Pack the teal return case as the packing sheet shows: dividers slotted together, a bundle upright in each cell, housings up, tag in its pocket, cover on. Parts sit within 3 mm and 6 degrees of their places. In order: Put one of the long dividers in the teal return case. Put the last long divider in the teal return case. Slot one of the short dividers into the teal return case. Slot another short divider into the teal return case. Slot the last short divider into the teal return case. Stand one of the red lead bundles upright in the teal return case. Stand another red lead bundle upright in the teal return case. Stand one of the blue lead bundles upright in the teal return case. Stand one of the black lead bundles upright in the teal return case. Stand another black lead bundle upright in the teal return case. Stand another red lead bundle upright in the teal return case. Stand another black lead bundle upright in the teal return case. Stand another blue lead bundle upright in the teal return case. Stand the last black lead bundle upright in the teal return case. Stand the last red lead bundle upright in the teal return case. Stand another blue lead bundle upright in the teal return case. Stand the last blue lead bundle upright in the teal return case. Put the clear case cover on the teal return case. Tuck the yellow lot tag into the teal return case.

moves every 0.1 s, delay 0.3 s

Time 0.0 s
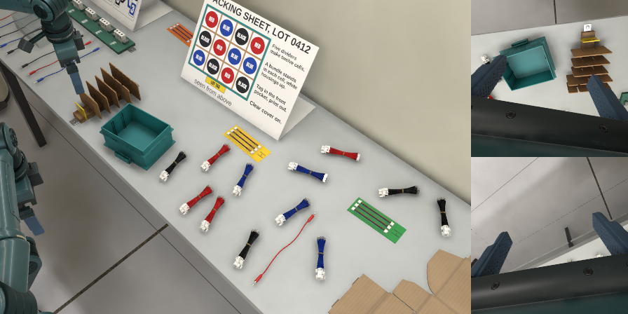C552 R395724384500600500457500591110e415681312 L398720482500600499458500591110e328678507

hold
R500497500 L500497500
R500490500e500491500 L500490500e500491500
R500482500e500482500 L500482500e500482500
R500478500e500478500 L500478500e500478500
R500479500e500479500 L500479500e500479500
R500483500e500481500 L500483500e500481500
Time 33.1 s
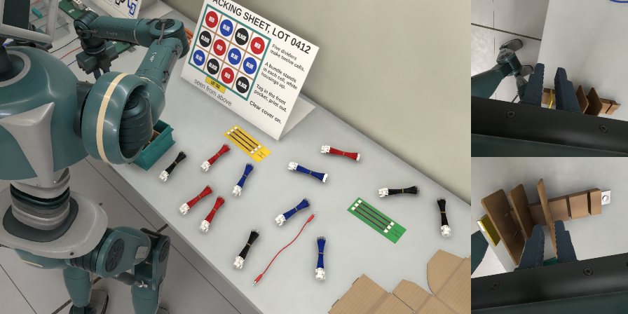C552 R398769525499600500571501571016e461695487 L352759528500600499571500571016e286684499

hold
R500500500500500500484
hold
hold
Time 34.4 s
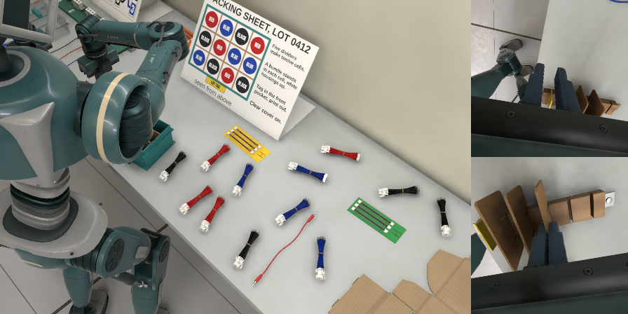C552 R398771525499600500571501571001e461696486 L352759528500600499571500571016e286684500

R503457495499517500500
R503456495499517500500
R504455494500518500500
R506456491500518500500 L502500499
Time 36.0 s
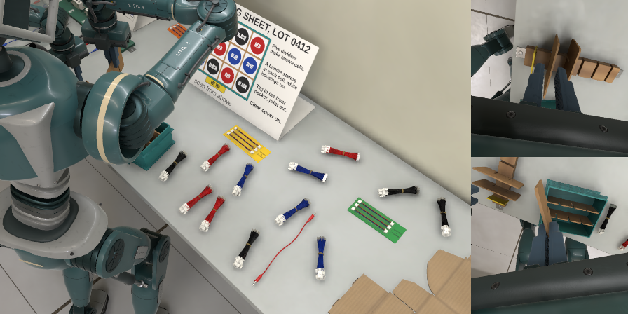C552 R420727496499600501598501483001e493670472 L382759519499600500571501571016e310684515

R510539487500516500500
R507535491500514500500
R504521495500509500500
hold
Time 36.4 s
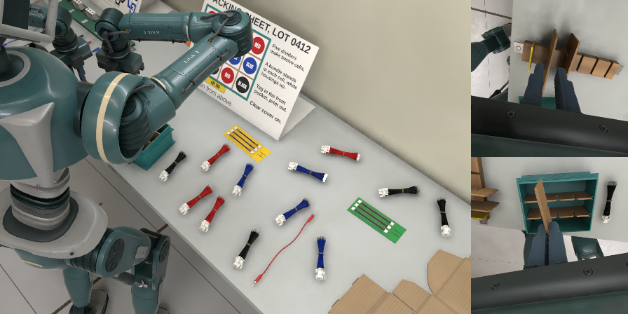C552 R426739487500600500591500459001e501677468 L384759519500600500570500571016e312684515

R500500499
hold
R499502500 L501502499
R497511496 L506510495
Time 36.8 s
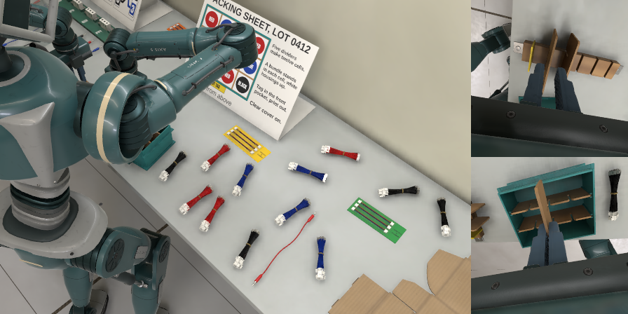C552 R429751483500600500583500444001e502683466 L384759519500600500571500571016e311684515

R495520493500500501500 L511519491
R497523495e497511502 L509523493
R499521498 L504523497500500501500
R500520500 L501521499
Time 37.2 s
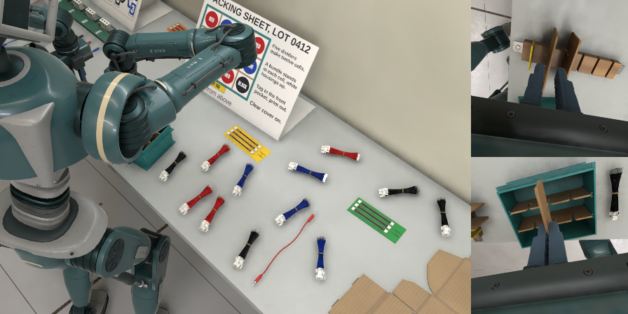C552 R429753482500600500583500444001e502684467 L385761518500600500571500571016e313685516

R500520500 L500519500500500500484
R500520500 L500511500
R501520500 L500503500
R500521500
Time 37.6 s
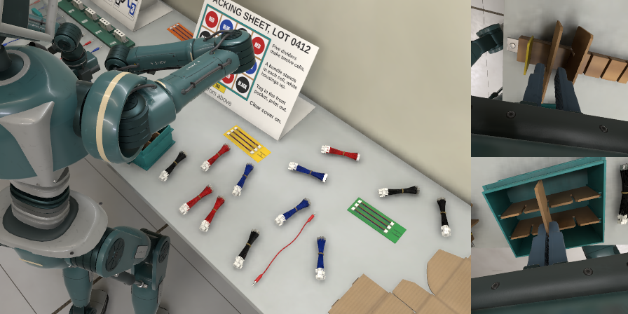C552 R428763481499600500583501444001e501689468 L387771516499600500571501571016e317690517

R500519500
R500511500
hold
hold
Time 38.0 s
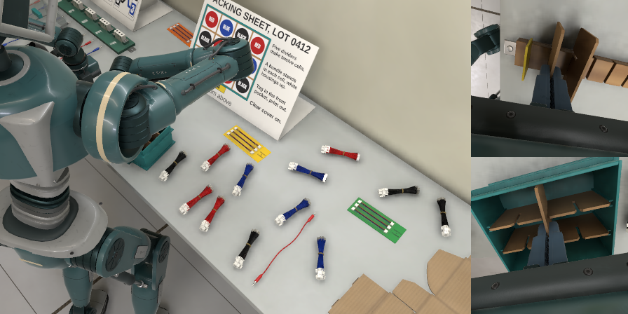C552 R428772481499600500583501444001e500695467 L387774516499600500571501571002e318692517

R500501500500500500510
hold
hold
hold
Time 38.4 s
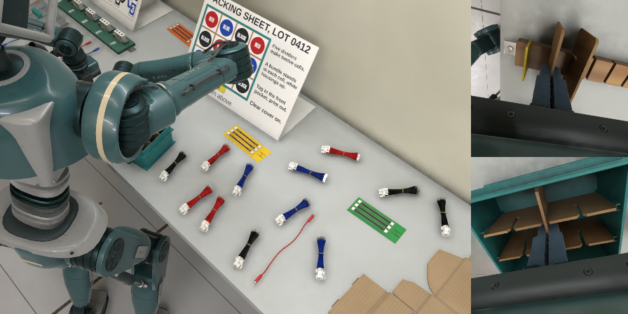C552 R428774481499600500583501444001e500696467 L387774516499600500571501571002e318692517

R500497500 L500499500
R500488500e502490501 L500493500
R502479500500501500500 L500487500501499500500
R511478500499504499500 L500483500500497500500
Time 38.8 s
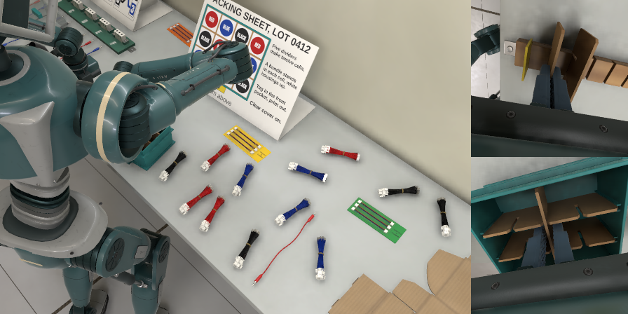C552 R428775481499600500583501444011e499697468 L387774516499600500571501571002e318692517

R523483499499506498540 L500480500500493500500
R537488497499509497540 L502477498500488500500
R548492496499512496540 L505475496500484500500e501487501
R553495496499514495538 L508476494500482500500e505487502
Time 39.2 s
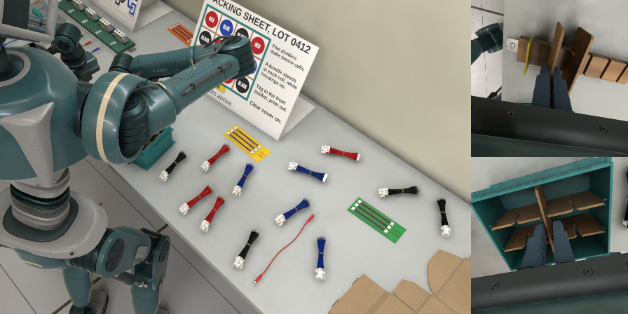C552 R430767481500600500582500442011e502692466 L387769516499600500569500572002e317690517

R553496496499514495500 L511478491500482500500
R553497496499513495500 L513481488499481500500
R553497497500513495500 L515483487499481500500
R553497497500513494500e515494463 L518487485500482500500
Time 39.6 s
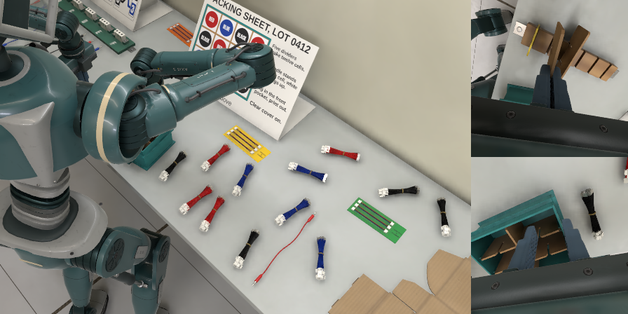C552 R449763480505600498570495429039e514687452 L389758514499600501551500586002e317684517

R553498496500513494500e512495465 L519490484500482500500
R553498496501513495500e509498464 L520492484500482500500
R553498496501513495500e507500467 L520494483500482500500
R553498496501513494500e503499471 L520496483499482500500e523496502
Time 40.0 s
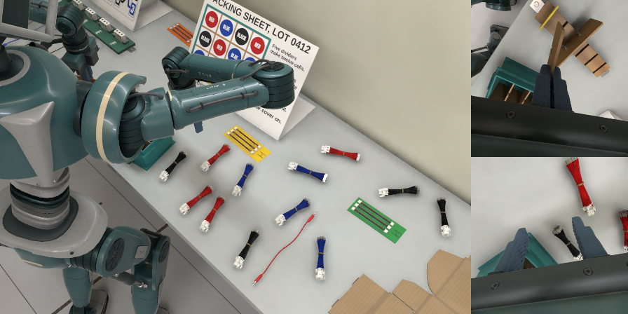C552 R473762479512599496554490416059e522685434 L396751508499600500525500597002e323682518

R552499496501513494500e502499476 L520497483499482499500
R552499497501513494500 L520498483500481500500
R553499497501513494500 L521499483500481500500
R553499496502513494500 L521501483499482499500
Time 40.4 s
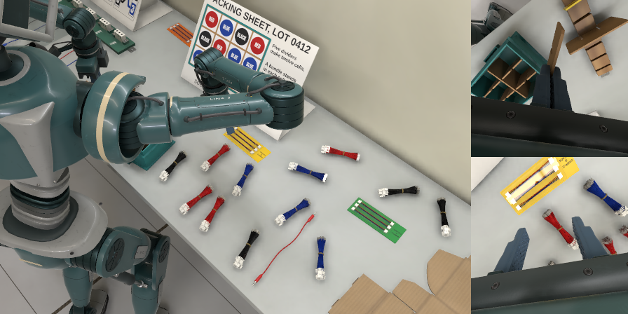C552 R497761477519598494535488407059e525684419 L405748501499600500497500600002e334680520

R553499496502513494500 L521502482499482499500
R552498497502512494500 L520502482500482500500
R553499497503512494500 L520502483500482500500
R553499496503513494500 L521503483500481500500
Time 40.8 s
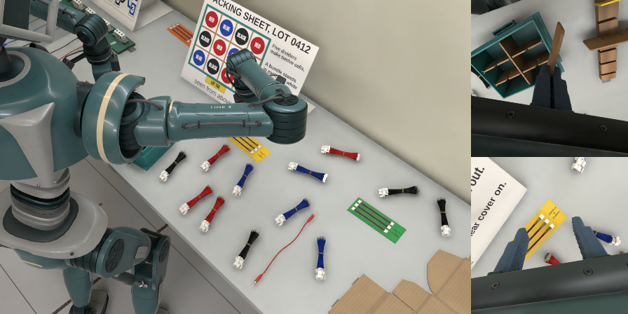C552 R520761476526596492515488402059e526684411 L415747493500600500469500595002e345681519

R553499496503513493500 L521503483500481500500e525500494
R553499497504512493500 L521504483499482499500e524501493
R552499497503512493500 L520504483499482499500
R547498497503511494500 L520504483500482500500
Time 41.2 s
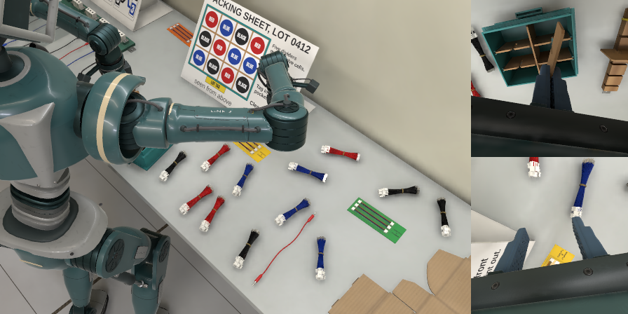C552 R544760475532594490494491401059e526685408 L424748485499600500443499582002e357682518

R540499498503509495500e501499510 L519504484500483500500
R524499499502505497500e501497506 L512503490500490500500
hold
R500500500
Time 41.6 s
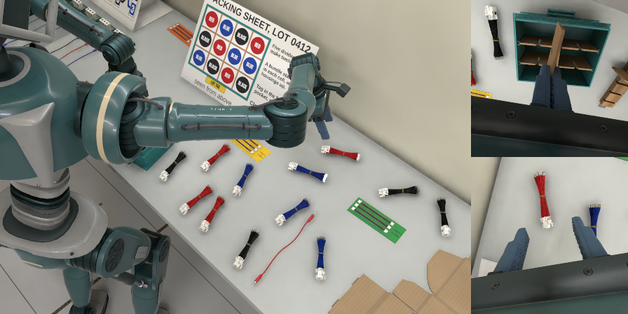C552 R566760473538592488475497403059e526685411 L433750478500600500423500563002e368683514

hold
R499502501500500499478 L500502501500500500500
R492511504 L502511504
R485523506500499500500 L504520508501499501500
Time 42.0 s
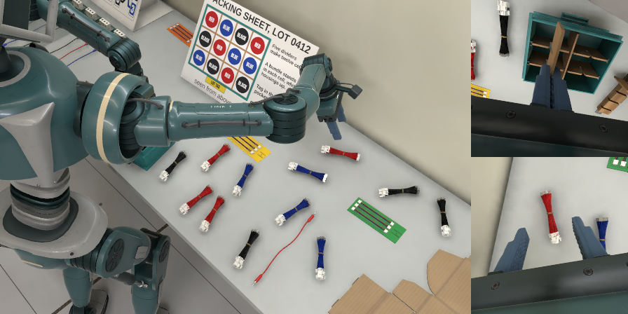C552 R573760473540591488471500404059e526685412 L436751475500600500417500556002e371684512

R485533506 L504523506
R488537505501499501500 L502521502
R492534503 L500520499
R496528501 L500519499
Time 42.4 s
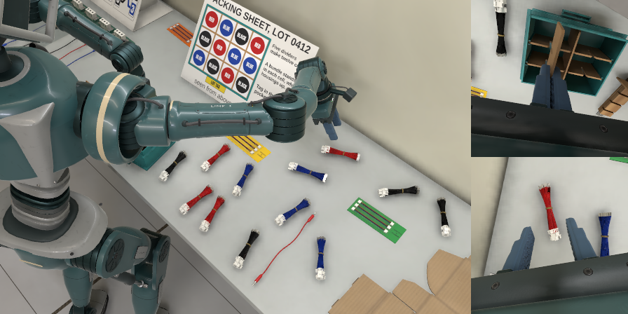C552 R570763474541590488471500404044e526686414 L436754477500600500417499556002e372687512

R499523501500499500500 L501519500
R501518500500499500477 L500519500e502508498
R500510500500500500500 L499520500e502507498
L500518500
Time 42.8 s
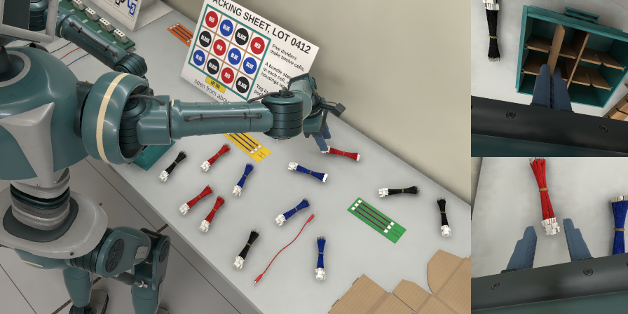C552 R565780476540591489472500404037e525690420 L437765478499600501417499555002e373692511

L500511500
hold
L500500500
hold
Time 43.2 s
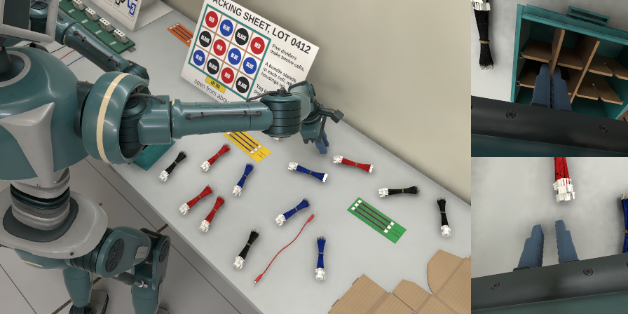C552 R565785476540591489473500404014e525692422 L437773478499600501417499556002e374696510

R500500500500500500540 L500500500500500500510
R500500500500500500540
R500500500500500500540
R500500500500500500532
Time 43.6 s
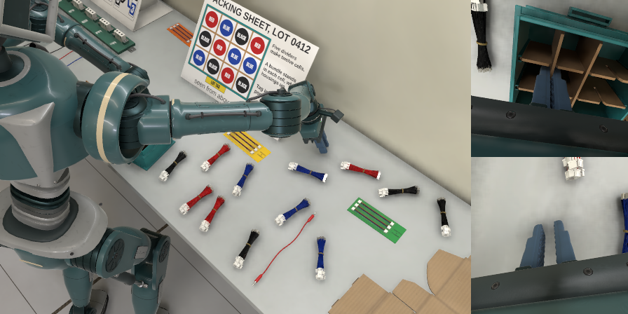C552 R565785476540591489473500404014e525692422 L437774478499600501417499556002e374696510

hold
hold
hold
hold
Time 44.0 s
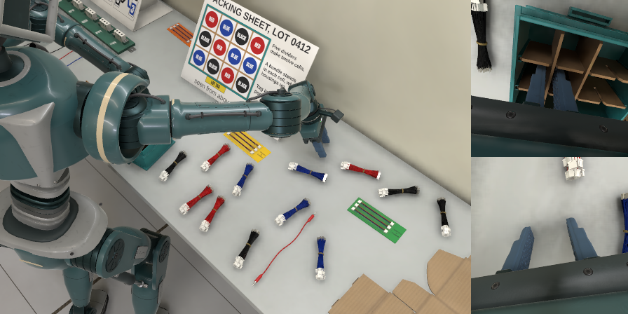C552 R565785476540591489473500404050e525692422 L437774478499600501417499556012e374696510

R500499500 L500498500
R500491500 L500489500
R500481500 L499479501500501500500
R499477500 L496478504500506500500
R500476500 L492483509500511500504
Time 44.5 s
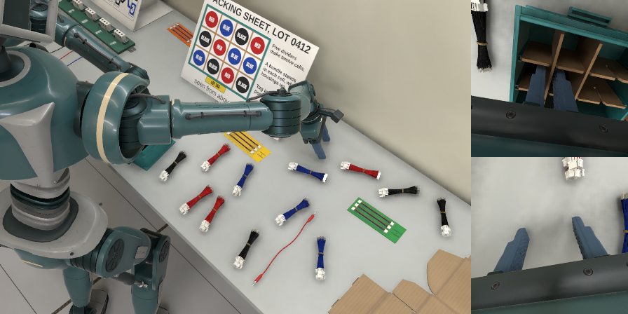C552 R565785476540591489473500404059e525692422 L437774478499600501417499556012e374696510

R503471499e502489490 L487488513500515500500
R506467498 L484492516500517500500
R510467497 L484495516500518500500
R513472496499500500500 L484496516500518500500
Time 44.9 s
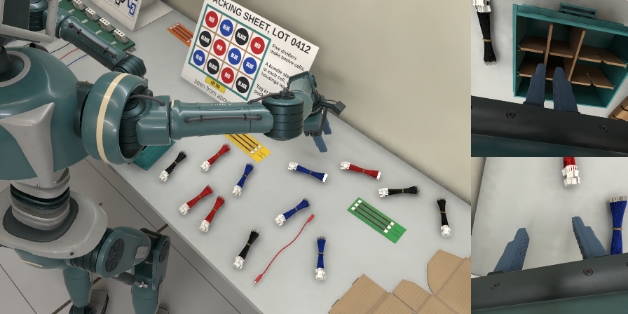C552 R565777476540591489473501404059e525689417 L436766479499600501421499561012e371691512

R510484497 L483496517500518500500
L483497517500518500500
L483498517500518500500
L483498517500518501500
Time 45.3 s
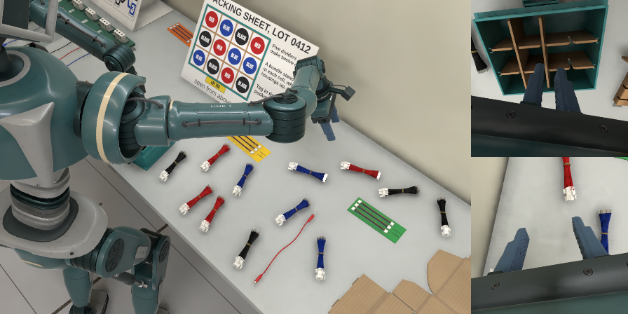C552 R570761475540591489473500404059e526685413 L428763487500600501442499581016e362688516

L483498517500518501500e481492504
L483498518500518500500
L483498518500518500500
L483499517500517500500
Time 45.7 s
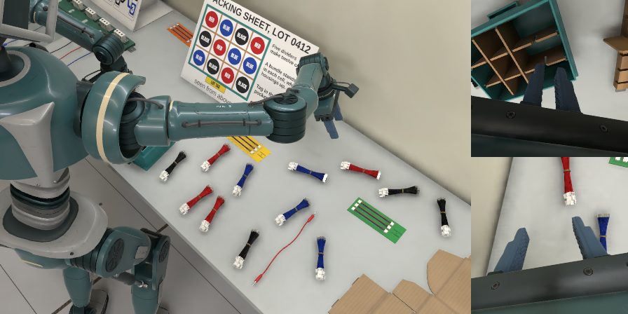C552 R571760474540591489473500404059e526685413 L421761494500600501466499594016e353686519

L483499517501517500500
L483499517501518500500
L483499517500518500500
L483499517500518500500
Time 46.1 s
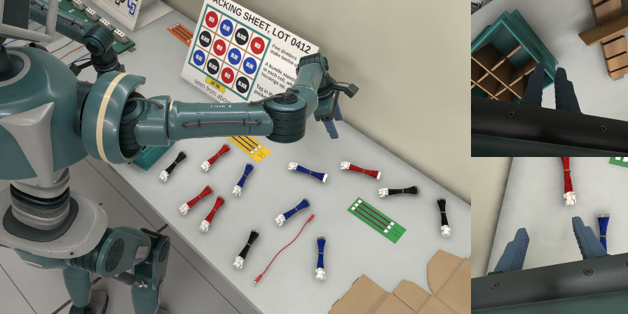C552 R571760475540591489473500404059e526685413 L413761502500600500493500600016e343684520

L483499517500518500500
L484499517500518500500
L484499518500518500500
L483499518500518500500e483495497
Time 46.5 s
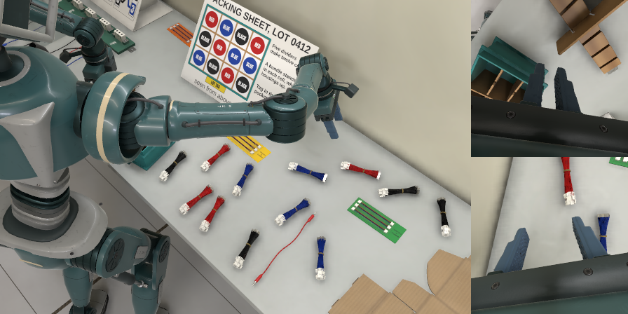C552 R571760475540591489473500404059e526685413 L405760510500600500521500598016e334683520

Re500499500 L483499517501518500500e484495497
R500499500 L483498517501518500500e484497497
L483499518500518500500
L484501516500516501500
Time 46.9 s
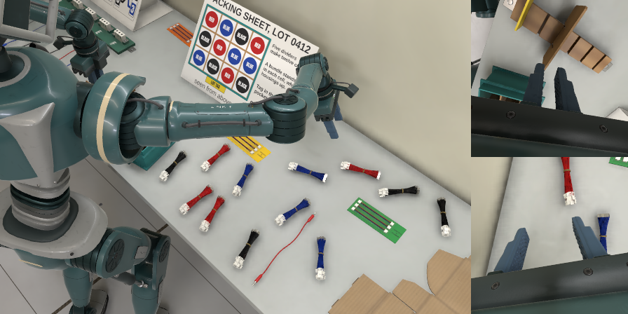C552 R570760475540591489473500404059e526686412 L398760517501600500547500588016e326682519

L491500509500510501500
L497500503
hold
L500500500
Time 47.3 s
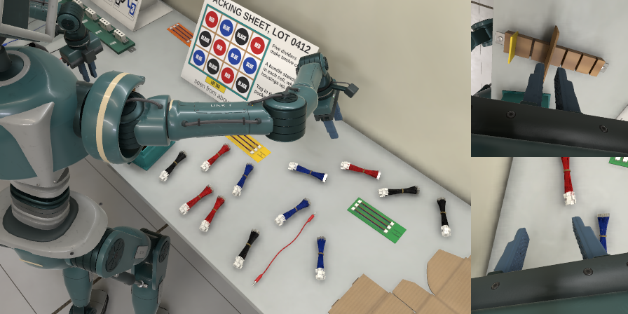C552 R570760475540591488473500404059e526684413 L390759525500600500568500573016e319681517

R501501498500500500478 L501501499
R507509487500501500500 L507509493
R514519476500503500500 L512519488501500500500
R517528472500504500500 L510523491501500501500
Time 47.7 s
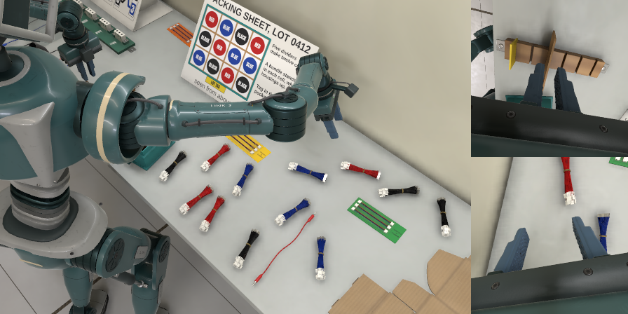C552 R570760475540591488473500404059e526684413 L390759525500600500571500571016e318681517

R515533474500504500500 L505522496
R510534482501504500500 L501522499
R505532491501503500500 L500519500500500500484
R502527497 L500511500
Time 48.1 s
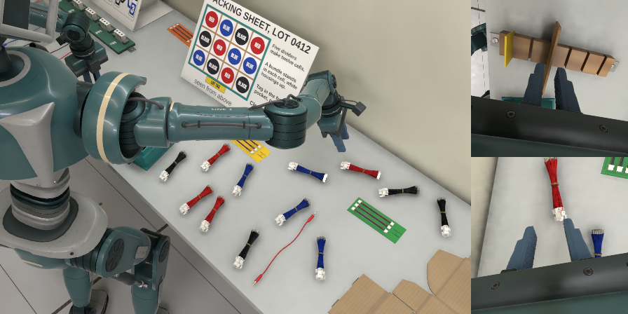C552 R576767466540591487469500405037e526686410 L393766522499600501571500571016e323685518

R501521498
R500511500
R500503500
L500500500
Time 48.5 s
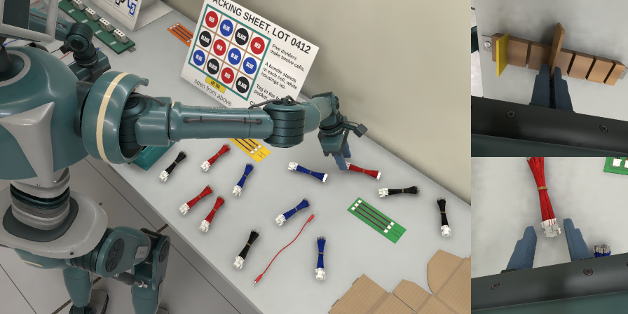C552 R578783461539591486465500406037e525690414 L393774522499600501571501571003e325689519

R500500500500500499476
hold
hold
hold
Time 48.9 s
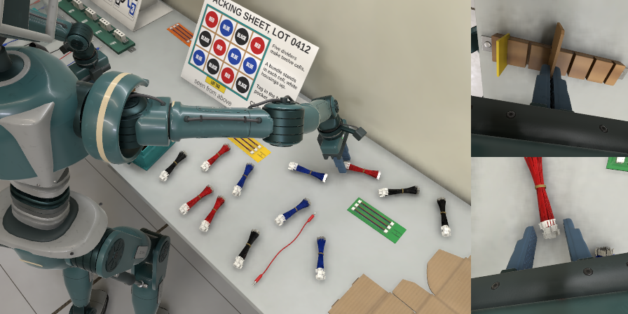C552 R578785461539591486465500406037e525691415 L393774522499600501571500571002e325689519

hold
hold
R497487502500500501500 L500493500
R491474505500500503500 L500487500e497490500
R477470511501500504500 L500483500500503500500e498487501
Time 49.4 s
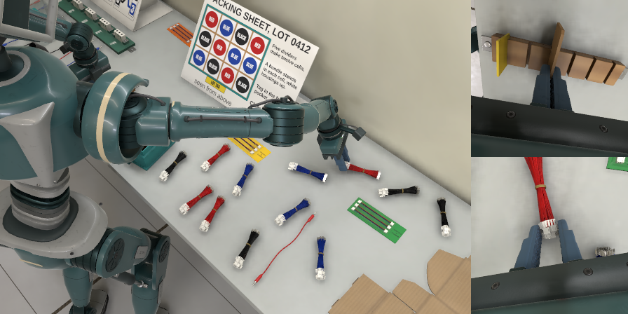C552 R578785461540591486465501406023e525691415 L393774522499600501571500571002e325689519

R463472519502500505500e501492487 L500483501500506500500
R457476523502500506500e501491495 L499481504500511500500
R454479525502500507500e500493502 L500479507500515500500
R452482526502500507500e500497505 L500481509500517500500
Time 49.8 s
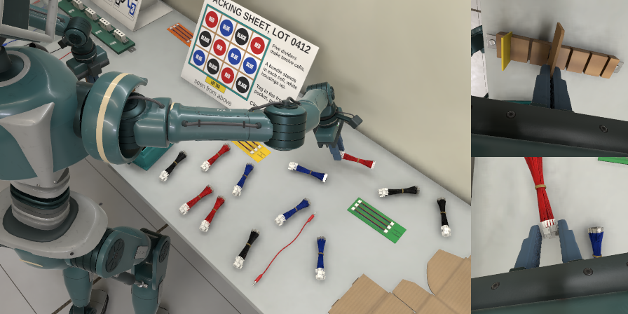C552 R573776464536592487465501406023e526688410 L393769522499600501572500570002e324686519

R452483526502500506500e501497509 L500481512500517500500
R452484526502500506500e500496512 L500483515500517500500
R452484527502500506500e499496516 L500484517500518500500
R452485527502500507500e499495518 L500486518500518500500
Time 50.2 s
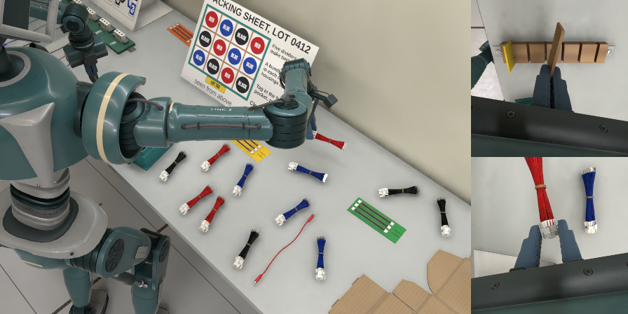C552 R551765475527596491465501406023e526685410 L393759525499600501586500550002e323681518

R452486526502500507500e498494520 L500487519500517500500
R452486526502500506500 L500488520500517500500
R452486526502500506500 L500489520500517500500
R452486526502499507500 L500490521501518500500
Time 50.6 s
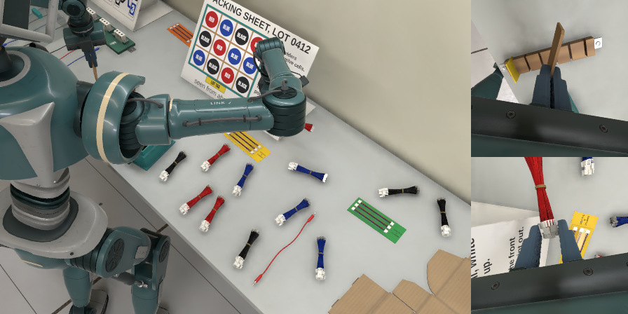C552 R529758487518598493465500406023e526684416 L393752533499600500597501525002e322678518

R452487526503499507500 L501491521501518500500
R452487526503500506500 L501491520500517500500
R452487526502500506500e490492531 L500492521500517500500
R452487527502500506500 L500493522500517500500
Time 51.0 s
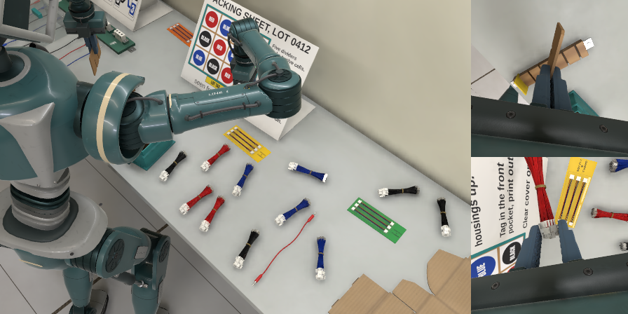C552 R508751498509600497466500406023e524681427 L393747542500600500600500498002e323677518

R452487527503500506500 L500493520500516500500
R452487526503500506500 L500496512500510500500
R452487526502500506500 L500498504501504500500
R451487527502500506500
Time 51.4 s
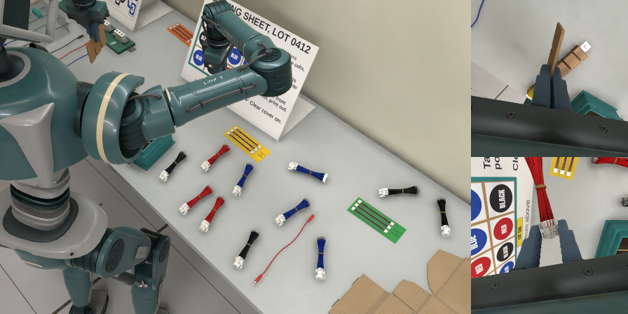C552 R486746509500600500466500406023e520679440 L393744551500600500596500473002e326677519

R451487527503499506500
R452488526503499506500
R452488526503500506500
R452488527503500506500e473496528
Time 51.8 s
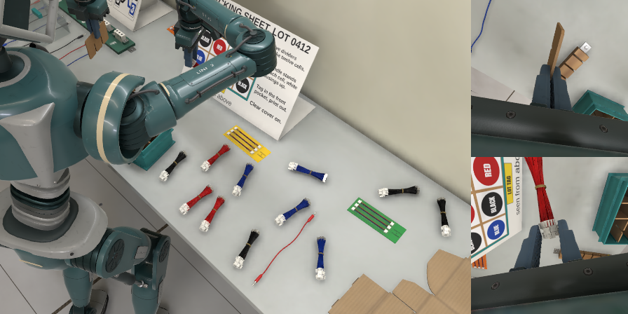C552 R464740521491600503466500406023e512678454 L393743553500600500594500467002e327677519

R452488527503500506500e471497527
R456489524502500506500e472497523
R462491520502500505500e475500519
R478493512502500503500e485500511 L500500500
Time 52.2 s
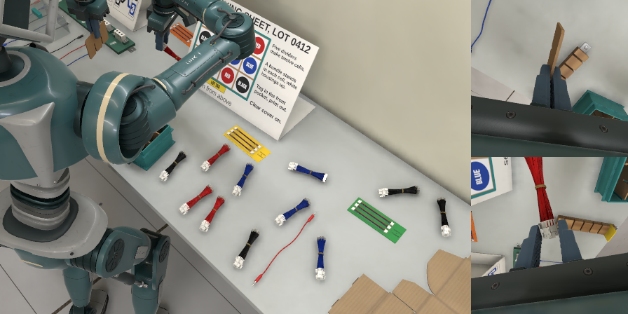C552 R443735532482598506467500406023e501677467 L393742553500600501594500467002e327677519

R493498504
hold
hold
B499500499
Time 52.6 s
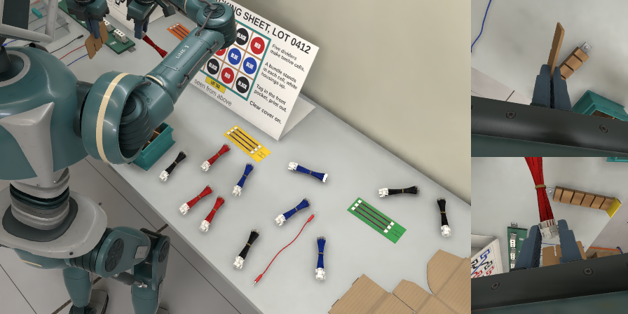C552 R429731539476597509467500406023e491676475 L393743553500600500594500467002e327677519

B493498495
B482495488
L500499498500500500500 B468491480
B457489473
